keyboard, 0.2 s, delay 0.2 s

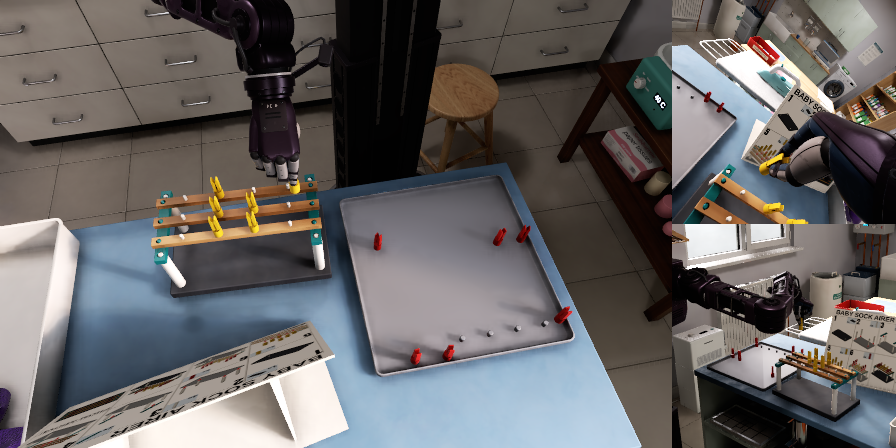R -78 528 417, 1 100 -5, 9 -5 -99, 0, tips 12 29 105, 14 45 106, 6 38 54, -8 35 49, -18 34 44. Base. Camera 809, -2 84 53, 100 3 0

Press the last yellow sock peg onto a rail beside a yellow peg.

> a27 f25 w23 e1
